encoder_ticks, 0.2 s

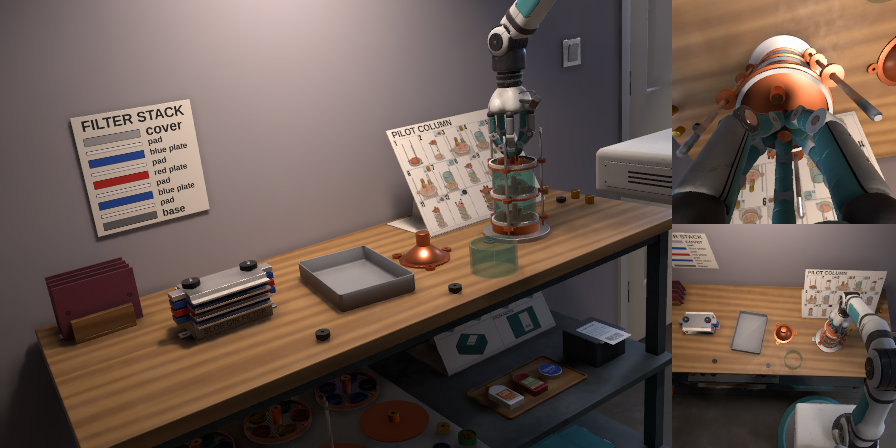R joints -2 20 112 0 48 -21, 546 17 209, 0 0 -100, 92 39 0, 7, tips 0 -11 146, 11 -3 147, 7 9 146, -7 9 146, -11 -3 147. Torso joints 741. Base. Camera -537 1117 515, 84 -46 -28, -51 -85 -12
2027,2280,3321,2049,2590,1808,7,0,-11,146,11,-3,147,7,9,146,-7,9,146,-11,-3,147,741,0,0,2048

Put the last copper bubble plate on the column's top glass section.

2027,2284,3326,2049,2579,1808,30,1,15,127,-27,8,112,-16,-22,112,15,-21,111,27,8,111,741,0,0,2048
